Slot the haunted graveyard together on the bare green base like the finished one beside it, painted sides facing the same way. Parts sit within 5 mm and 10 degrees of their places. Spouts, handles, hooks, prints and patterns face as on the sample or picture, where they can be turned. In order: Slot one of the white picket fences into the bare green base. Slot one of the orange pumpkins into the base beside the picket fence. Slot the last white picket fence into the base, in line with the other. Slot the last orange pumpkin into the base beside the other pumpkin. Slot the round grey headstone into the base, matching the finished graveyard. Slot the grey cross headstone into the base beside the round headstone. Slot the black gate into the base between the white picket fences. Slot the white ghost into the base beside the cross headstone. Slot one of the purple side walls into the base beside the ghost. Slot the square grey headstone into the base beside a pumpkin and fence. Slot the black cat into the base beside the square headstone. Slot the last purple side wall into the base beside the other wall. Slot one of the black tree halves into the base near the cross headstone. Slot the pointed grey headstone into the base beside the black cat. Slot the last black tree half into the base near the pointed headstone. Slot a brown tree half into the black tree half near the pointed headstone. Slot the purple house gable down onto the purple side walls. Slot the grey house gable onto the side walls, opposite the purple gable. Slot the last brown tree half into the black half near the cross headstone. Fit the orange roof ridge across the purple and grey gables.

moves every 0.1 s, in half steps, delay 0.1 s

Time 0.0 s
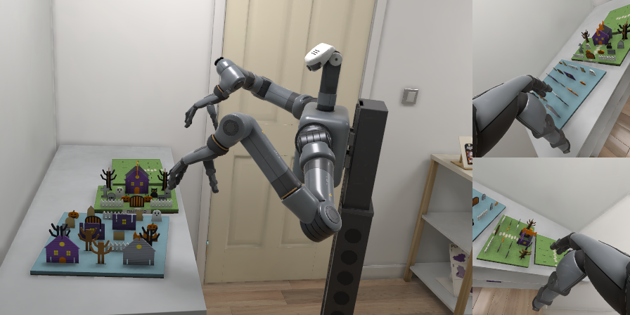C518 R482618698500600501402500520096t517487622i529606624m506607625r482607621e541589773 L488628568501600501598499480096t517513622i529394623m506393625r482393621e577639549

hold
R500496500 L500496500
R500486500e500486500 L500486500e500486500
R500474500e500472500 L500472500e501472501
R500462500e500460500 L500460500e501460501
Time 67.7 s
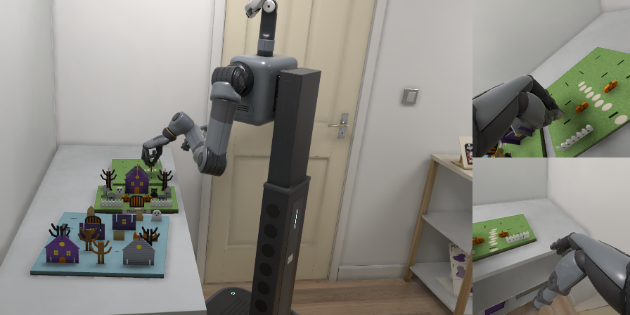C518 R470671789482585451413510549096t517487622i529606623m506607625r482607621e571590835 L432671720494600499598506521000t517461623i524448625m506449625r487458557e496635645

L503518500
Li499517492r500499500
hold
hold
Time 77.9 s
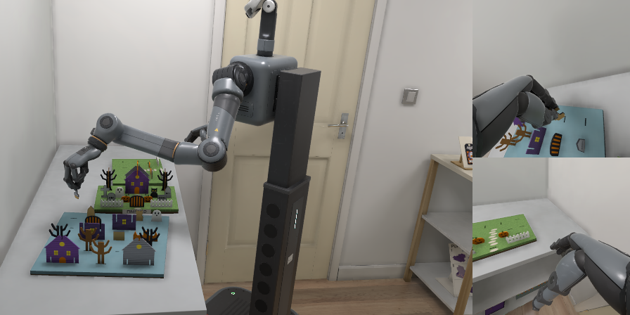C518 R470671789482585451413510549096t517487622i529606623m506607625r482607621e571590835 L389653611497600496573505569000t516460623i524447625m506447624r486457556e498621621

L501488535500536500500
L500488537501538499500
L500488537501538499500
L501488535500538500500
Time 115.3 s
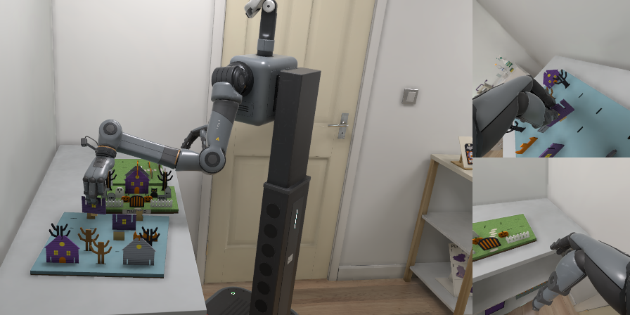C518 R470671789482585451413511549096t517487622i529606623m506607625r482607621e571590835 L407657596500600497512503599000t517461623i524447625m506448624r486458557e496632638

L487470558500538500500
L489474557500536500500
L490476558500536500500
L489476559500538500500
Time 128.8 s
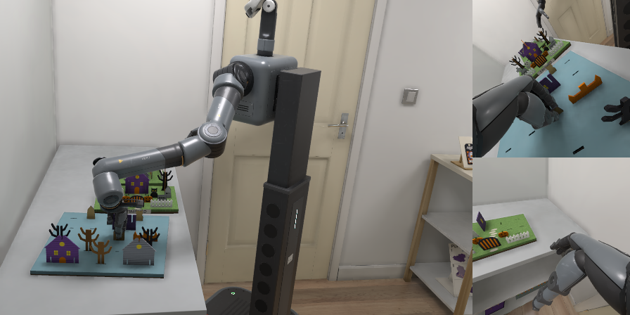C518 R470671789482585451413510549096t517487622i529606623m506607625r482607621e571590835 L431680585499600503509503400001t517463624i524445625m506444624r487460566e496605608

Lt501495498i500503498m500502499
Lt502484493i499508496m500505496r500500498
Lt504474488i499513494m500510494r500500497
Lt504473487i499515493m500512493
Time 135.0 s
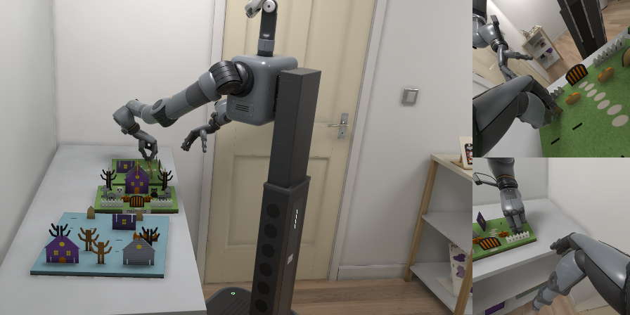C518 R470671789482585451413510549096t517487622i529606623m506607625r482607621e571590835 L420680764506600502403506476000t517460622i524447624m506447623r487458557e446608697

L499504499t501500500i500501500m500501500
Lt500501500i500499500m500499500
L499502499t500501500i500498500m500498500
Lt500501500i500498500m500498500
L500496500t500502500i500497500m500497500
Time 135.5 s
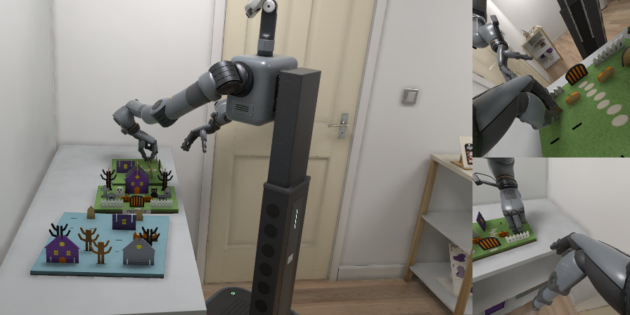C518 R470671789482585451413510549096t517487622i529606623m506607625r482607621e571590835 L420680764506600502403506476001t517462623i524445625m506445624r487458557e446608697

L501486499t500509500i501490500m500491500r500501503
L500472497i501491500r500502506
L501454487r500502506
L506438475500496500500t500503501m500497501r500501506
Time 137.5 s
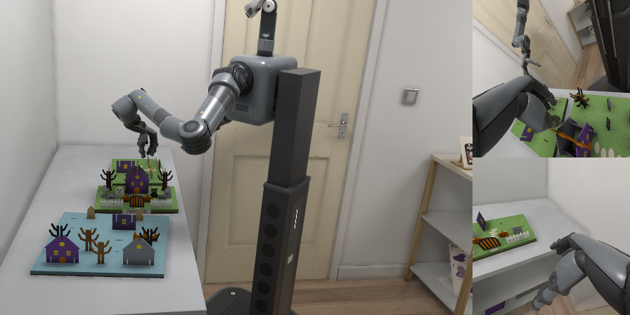C518 R470671789482585451413511549096t517487622i529606623m506607625r482607621e571590835 L432648685502600505450505414021t517472624i525434625m506434625r487460567e486604610

L511512393497468500500
L511516393497468500500
L511520393499468499500
L510522394499468499500
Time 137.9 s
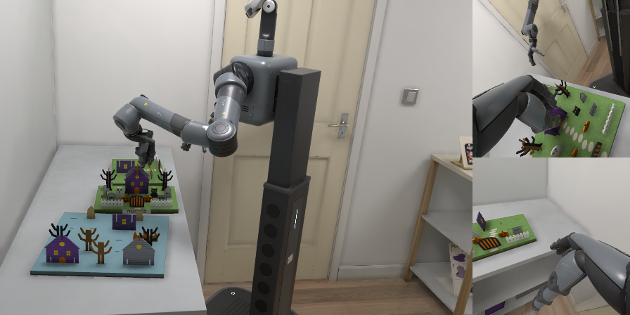C518 R470671789482585451413510549096t517487622i529606623m506607625r482607621e571590835 L435650661501600504472505404021t517472624i525434625m506434625r487460567e506602606

L508528395499470499500
L508532398499470499500
L508540401499470499500
L508550407497474500500
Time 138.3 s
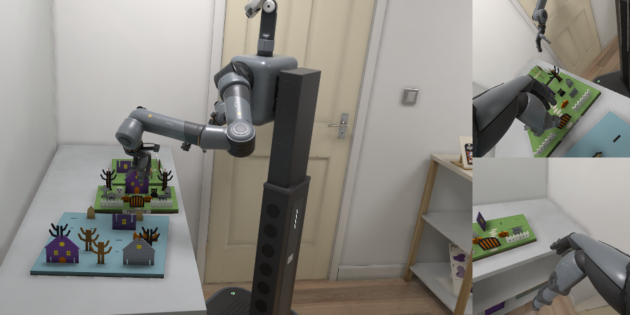C518 R470671789482585451413510549096t517487622i529606623m506607625r482607621e571590835 L437654641501600505493505400021t517472624i525434625m506434625r487460567e519601607

L507558428497484500500
L506560452
L501548476500498500500
L500532492
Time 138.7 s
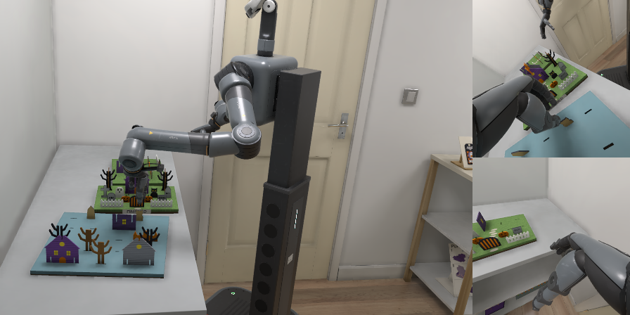C518 R470671789482585451413510549096t517487622i529606623m506607625r482607621e571590835 L440667622501600504509504400021t517472624i525434625m506434625r487460567e522604609

L500516500
hold
hold
hold
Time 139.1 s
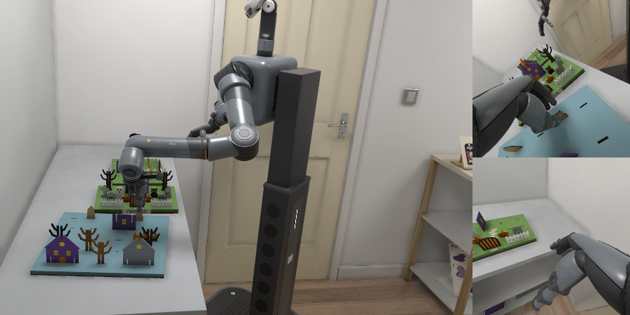C518 R470671789482585451413510549096t517487622i529606623m506607625r482607621e571590835 L439672621500600504510504401021t517472624i525434625m506434625r487460567e522605609

L500510500497500500500t500496500i500503500m500503500
L500520500497502500500t500494500i500505500m500505500
L500524500499502501500t500494500i500505500m500505500
L500522500t500494500i499505500m500505500
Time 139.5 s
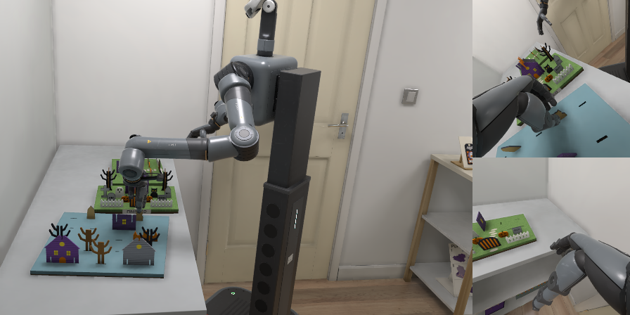C518 R470671789482585451413510549096t517487622i529606623m506607625r482607621e571590835 L440674621501600503509503400015t517469624i525437625m506437625r487460567e521605610

L500518500t500495500i499505500m500505500
L500512500t500495500i499505500m500506500
Lt500494500i499506500m500506500
Li499506500m500506500
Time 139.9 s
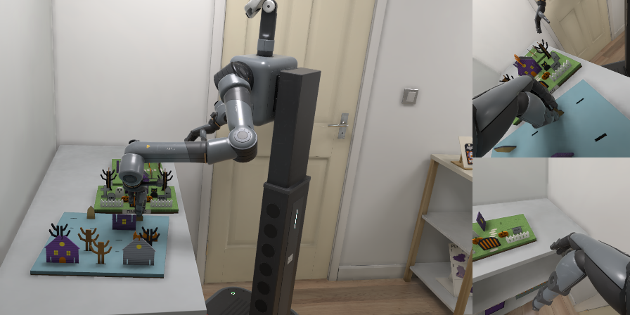C518 R470671789482585451413510549096t517487622i529606623m506607625r482607621e571590835 L439678621500600503509503400003t517462624i524443625m506443625r487460567e521607610

Lt501490496i500505498m500504497r500500499
Lt503479490i499509495m500509494r500500497
Lt504470485i499513493m500512492
Lt504472486r500500497
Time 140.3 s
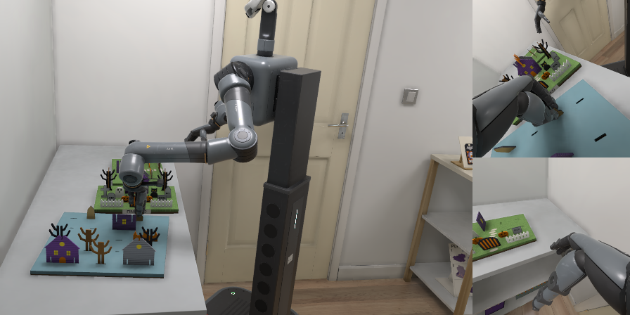C518 R470671789482585451413510549096t517487622i529606623m506607625r482607621e571590835 L440678621500600503509503400000t517460624i524445625m506446624r487460566e521607610

Li499515494m500513493r500500497
Lr500500497
L500498500r500500497
L500488500
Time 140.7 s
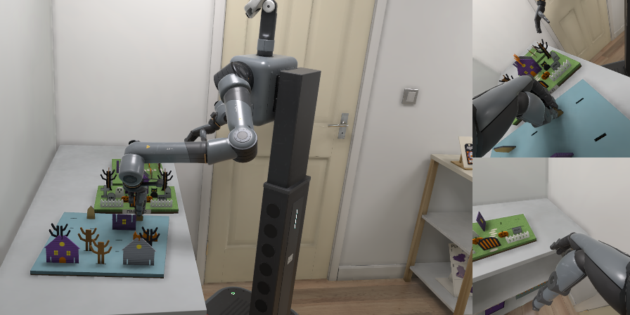C518 R470671789482585451413510549096t517487622i529606623m506607625r482607621e571590835 L440678621500600503509503400000t516459623i524445625m506446624r487460562e521607610

L500474503i499515493r500499497
L496456513
L489440525500504500500e499480487
L479434550500512500500r500499499e483482486
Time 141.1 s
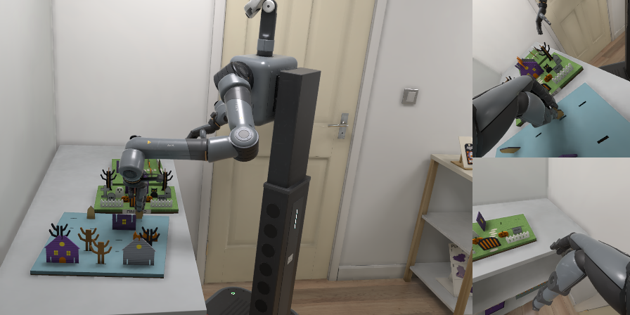C518 R470671789482585451413510549096t517487622i529606623m506607625r482607621e571590835 L439673622500600502509502400000t516459623i524445624m506446624r487459558e522605610

L469436571500518500500e466488486
L463442582501524499500
L461448585501528499500r500499499
L461454588500530500500
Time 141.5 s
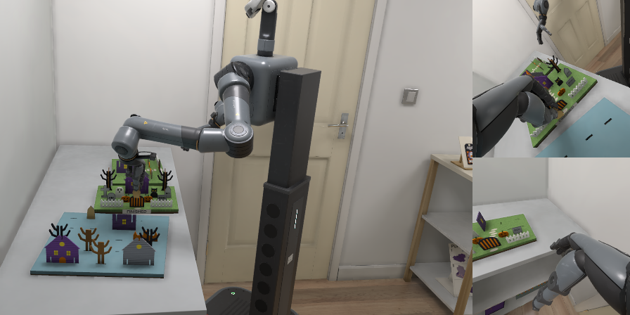C518 R470671789482585451413510549096t517487622i529606623m506607625r482607621e571590835 L433659636500600502496502400000t516459623i524445624m506446624r487458557e515602606

L461458591501530501500
L462460592503532500500
L462462592501532499500
L462468595500532500500
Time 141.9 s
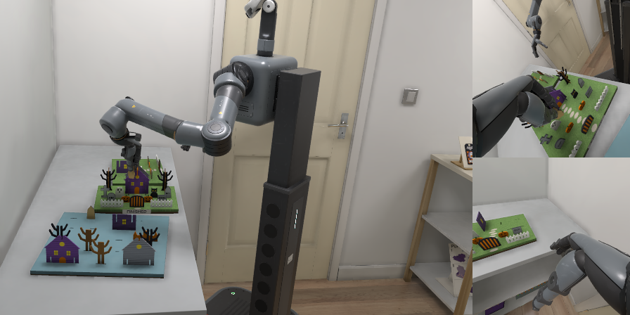C518 R470671789482585451413510549096t517487622i529606623m506607625r482607621e571590835 L424649655501600503472503404000t516459623i524445624m506446624r486457557e497602606

L465474598501532501500
L469480599503532500500
L475484602503532500500
L479492603501532501500
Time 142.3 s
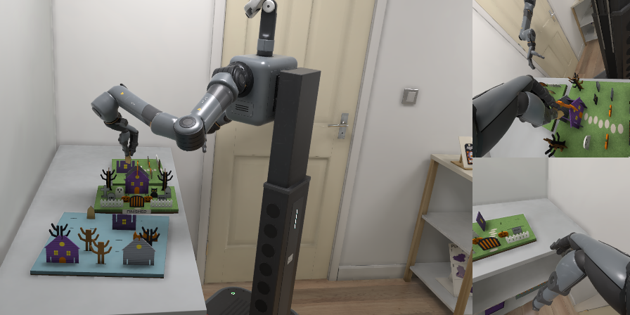C518 R470671789482585451414510549096t517487622i529606623m506607625r482607621e571590835 L417644674502600503452503412000t516459623i524445624m506446624r486457556e476601612

L482500606501532501500
L485508606501532499500
L489514605503532500500
L494522605503532500500
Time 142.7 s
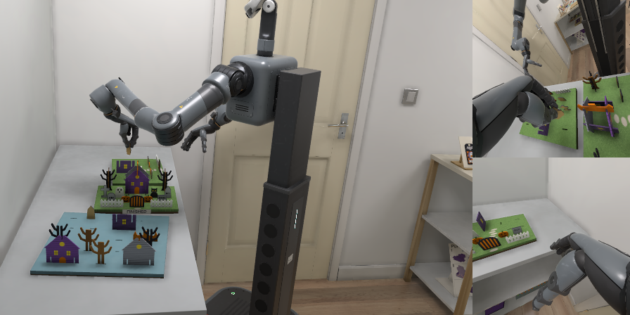C518 R470671789482585451413510549096t517487622i529606623m506607625r482607621e571590835 L412644699504600502430504429000t516459623i524445624m506446624r486457556e457604627

L499526603501532501500
L502530603501532501500
L503534602500532500500
L502538600500530500500
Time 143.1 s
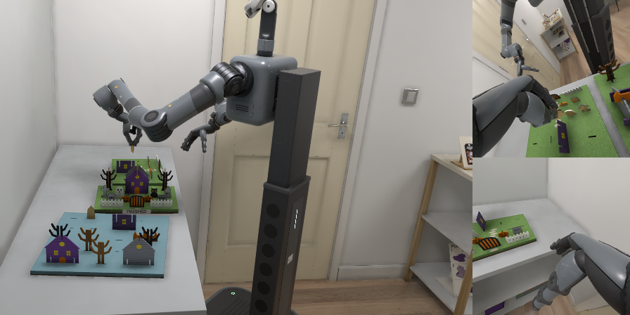C518 R470671789482585451413510549096t517487622i529606623m506607625r482607621e571590835 L411649722504600502415505448000t516459623i524445624m506446624r486457556e446607648

L502540598501530501500
L503548593501528501500
L502556586501524501500
L503560568501516501500
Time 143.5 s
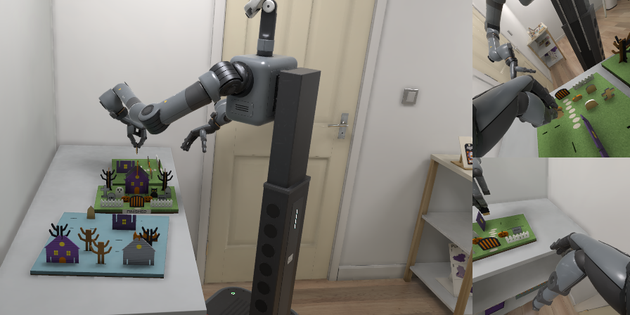C518 R470671789482585451414510549096t517487622i529606623m506607625r482607621e571590835 L411659743505600501405505469000t516459623i524445624m506446624r486457556e440607672

L501560547
L500548523501502501500
L499532507
L500516500
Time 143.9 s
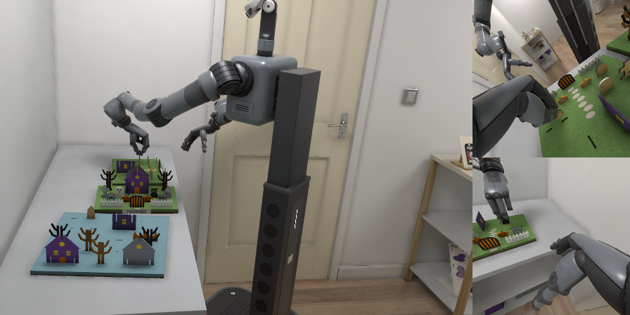C518 R470671789482585451414511549096t517487622i529606623m506607625r482607621e571590835 L412671754505600501403505477000t516459623i524445624m506446624r486457556e442606688

hold
hold
hold
Lt505474488
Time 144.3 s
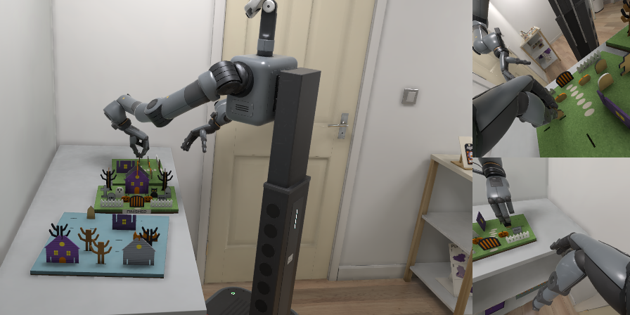C518 R470671789482585451413510549096t517487622i529606623m506607625r482607621e571590835 L412673754505600501403505477000t516459623i524445624m506446624r486457556e442606689

L499500499
L497504500500500497500
L497508503500502494500
L499508501
L499506501
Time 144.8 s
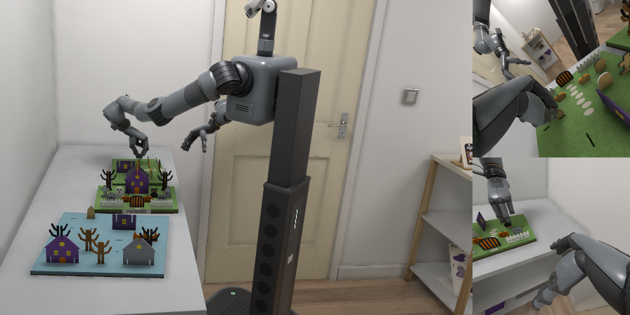C518 R470671789482585451413510549096t517487622i529606623m506607625r482607621e571590835 L411674754507600501403507477000t517459623i524445624m506446624r486457556e442605692

L500510500
L501510499
L501510499
L500512500
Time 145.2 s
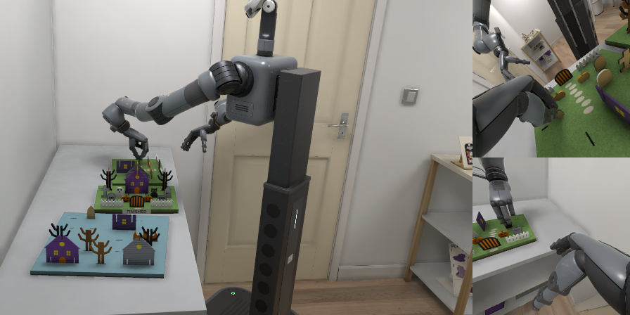C518 R470671789482585451413510549096t517487622i529606623m506607625r482607621e571590835 L411676754507600501403507477000t517459623i524445624m506446624r486457556e442605693

L500512500
L500512500
hold
L500506500
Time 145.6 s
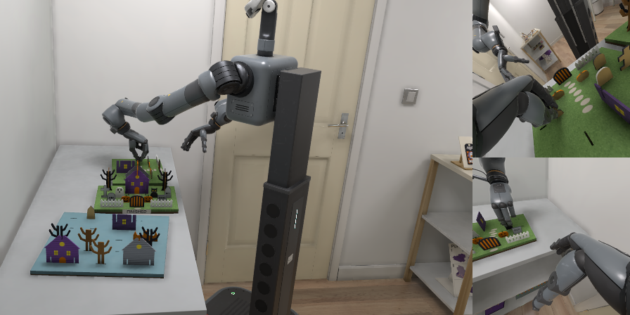C518 R470671789482585451413510549096t517487622i529606623m506607625r482607621e571590835 L411678754507600501403507477000t517459623i524445624m506446624r486457556e443605695

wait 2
Lt502486495i499508497m500507497
L500504500t499500500i500501500m500501500
L500502500t500501500i500499500m500499500
Lt500501500i500498500m500498500
L499500499t500501500i500498500m500498500
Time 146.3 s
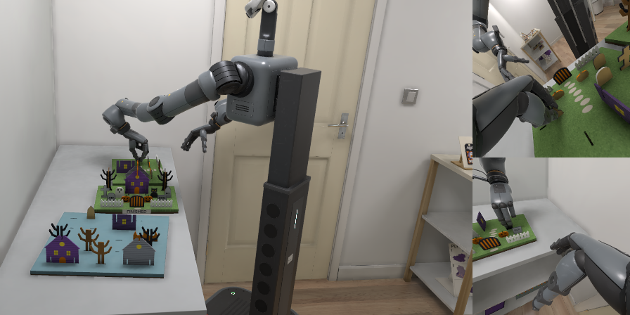C518 R470671789482585451413510549096t517487622i529606623m506607625r482607621e571590835 L411678754507600501403507477000t516461624i524444625m506445625r486457556e443605694

L500496500t500502500i500497500m500497500
L500486500t500509500i501492500m500491500r500501504
L500472497t500510500i501492500r500502506
L499452482r500502507
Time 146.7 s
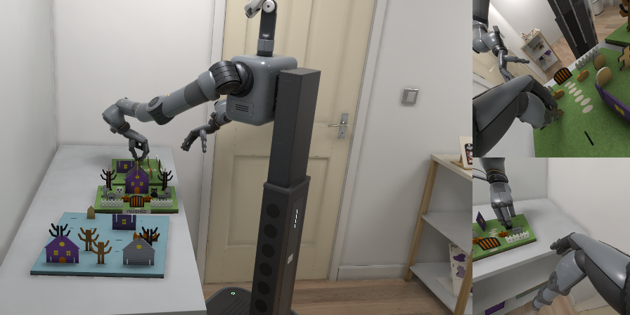C518 R470671789482585451413511549096t517487622i529606623m506607625r482607621e571590835 L411677755507600501403507477007t516464624i525440625m506441624r487458557e443605694

L497440463501496499500r500501505
L494442432500488500500r500500504
L494452407500478500500
L493462394500472500500r500500502
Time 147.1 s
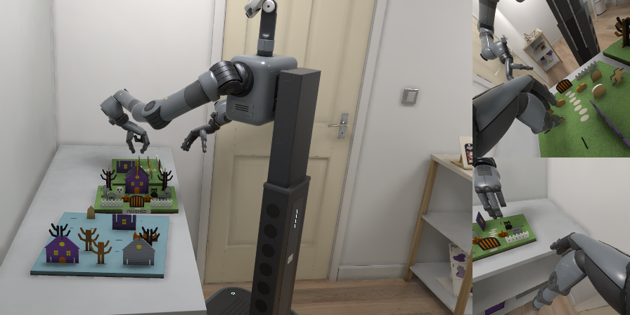C518 R470671789482585451414511549096t517487622i529606623m506607625r482607621e571590835 L411665747507600502404507474021t516472623i525434625m506435625r487460565e441607679

L491470390500470500500e518502380
L491474390500470500500e524494385
L494478390499470499500e531490392
L494480390499468499500
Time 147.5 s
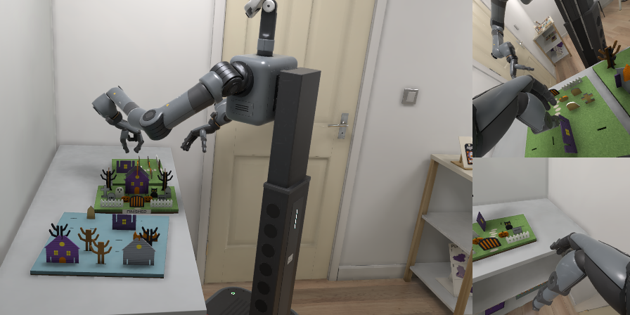C518 R470671789482585451413510549096t517487622i529606623m506607625r482607621e571590835 L409658723505600504412506453021t516472624i525434625m506435625r487460567e445609652

L494480390499468499500
L498484388500470500500
L501486388500470500500
L506488390500468500500
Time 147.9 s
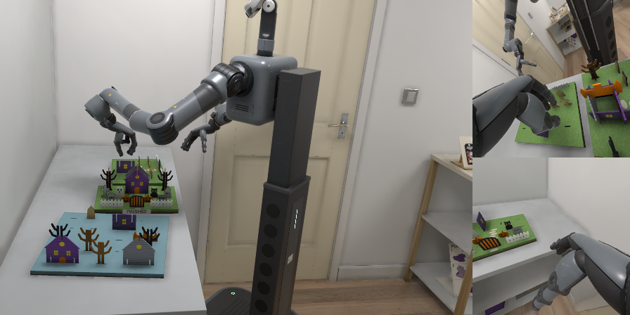C518 R470671789482585451413511549096t517487622i529606623m506607625r482607621e571590835 L408654699504600504425506434021t516472624i525434625m506435625r487460567e455605631

L508490390499468499500
L513494388499470499500
L515498391500470500500
L518500391499470501500
